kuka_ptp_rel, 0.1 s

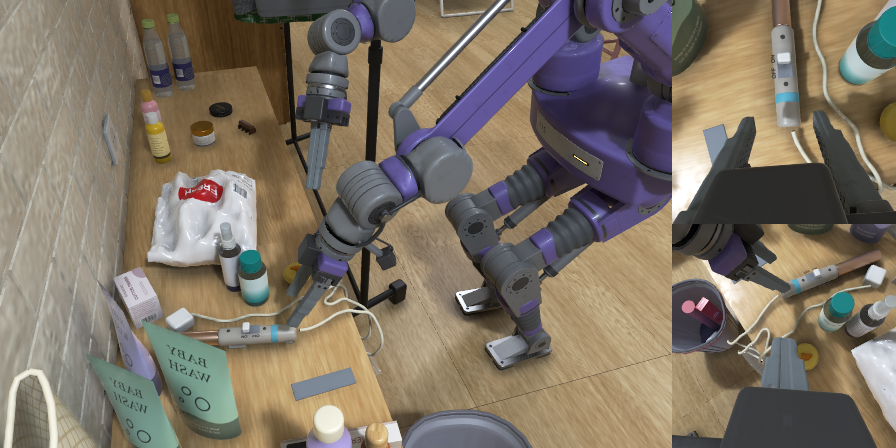R joints -18 36 106 24 55 -44, 595 130 736, 28 49 -82, 79 -61 -9, 0. L joints 10 48 118 14 53 -26, 664 270 607, 46 -9 -88, -18 -98 1, 52. Torso joints 149. Camera 740 797 1219, -20 -74 -64, -96 27 0

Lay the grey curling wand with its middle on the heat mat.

R: PTP_REL {A1 0.08, A2 2.38, A3 -0.24, A4 2.07, A5 -0.23, A6 -3.61}
R: GRIP(0.3)
L: PTP_REL {A1 -0.26, A2 0.82, A3 0.13, A4 -0.04, A5 -0.65, A6 -0.05}
